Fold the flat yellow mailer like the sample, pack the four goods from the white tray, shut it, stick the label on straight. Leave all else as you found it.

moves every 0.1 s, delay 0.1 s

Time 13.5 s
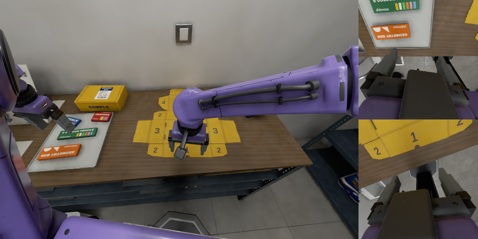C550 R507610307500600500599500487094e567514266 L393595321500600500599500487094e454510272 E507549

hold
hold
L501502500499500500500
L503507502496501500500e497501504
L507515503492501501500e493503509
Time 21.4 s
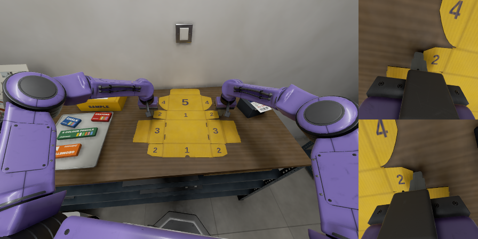C550 R558640381501597522600499500000e580554294 L462640382500597522600500499000e419548308 E507549

R472473500500500501500 L527473499
R466479500e486492501 L534478500e517493502
R461487500e483497503 L539487500
R457497500 L543496500
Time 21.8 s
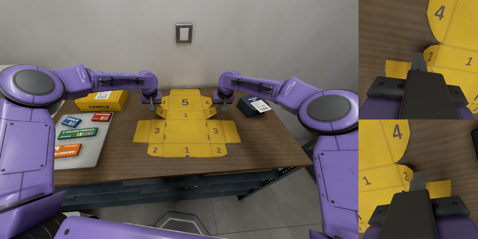C550 R550631382501597523600499499000e575551295 L469631383500597523600501500000e424546309 E507549

R459503501 L541503502
R460506500 L539506501
R464510499 L535510499
R469515499 L531515499
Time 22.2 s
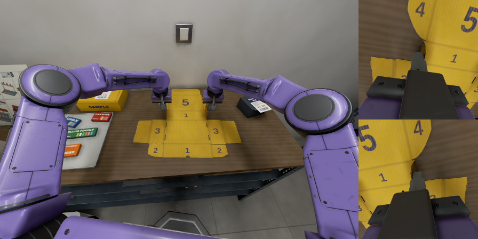C550 R538632382500598522600500500000e568553296 L482632382500598522600500500000e433547310 E507549

R476520500 L524520500
R483524500 L517524500
R490525500 L510526500
R496524500 L505524500e505515505
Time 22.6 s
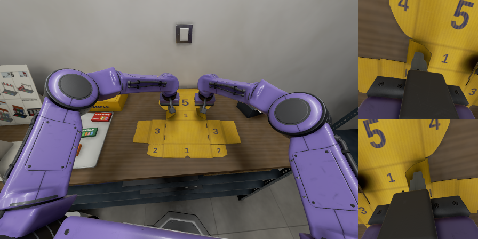C550 R530638382500597522600500500000e563557298 L489638382500598522600500500000e439551312 E507549

R499518500 L501518500
R502507500 L498507500
R510486500 L489485500
R522469500 L478468500
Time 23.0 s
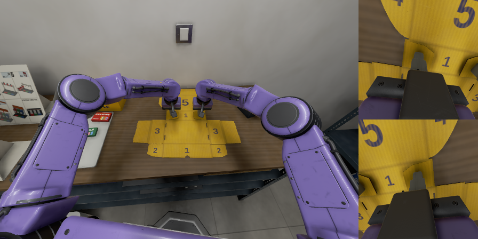C550 R529643382500597522600500500000e563559298 L490643382500597523600500500000e439553313 E507549

R539463501e531477491 L461462501
R551468496 L449468496
R554482480496500500500 L447482480496500500500e452481484
R548493462493500500500 L452494461493500500500e451482481
